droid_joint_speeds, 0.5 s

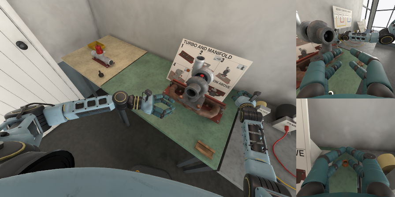R joints 12 22 6 74 3 -17 109, 650 -473 94, 92 -27 -29, -29 -96 -2, 0, tips 19 -6 131, 19 7 131, -19 14 132, -19 -16 131. L joints 38 52 -69 117 135 -21 6, 400 -33 210, 15 -98 -14, -99 -15 0, 18, tips 19 18 131, 19 -17 131, -19 -17 131, -19 17 131. Torso joints 803. Base. Head 11 54. Camera 126 14 633, 57 12 -81, 20 -98 0

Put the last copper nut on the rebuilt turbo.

[-0.46, 0.87, 0.03, 0.84, 1.60, -0.57, -0.37, 1.00, 0.000, 0.000, 0.000, 0.000, 0.000, 0.000, 0.000, 0.000, 0.000, 0.000, 0.000, 0.000, 0.00, 0.00, 0.00, -0.01, 0.00, 0.00, 0.00, 0.83, 0.000, 0.000, 0.000, 0.000, 0.000, 0.000, 0.000, 0.000, 0.000, 0.000, 0.000, 0.000, 0.000, 0.000, 0.000, 0.000, 0.00, 0.00]
